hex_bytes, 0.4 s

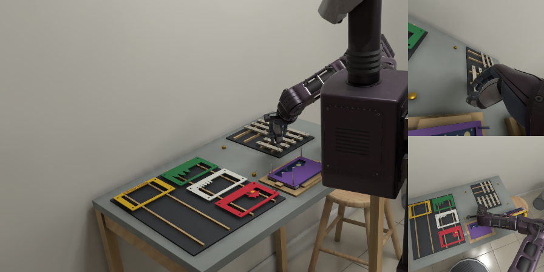R 150 754 1527, -8 100 2, -22 -3 98, 21, tips 13 23 105, 18 57 106, 4 57 105, -11 56 102, -23 58 91. Base. Camera 834, -5 42 91, 99 11 0

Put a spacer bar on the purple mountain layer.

80F9568377E47E6B94BBA800800800800800800800800800800800800800800800800800800
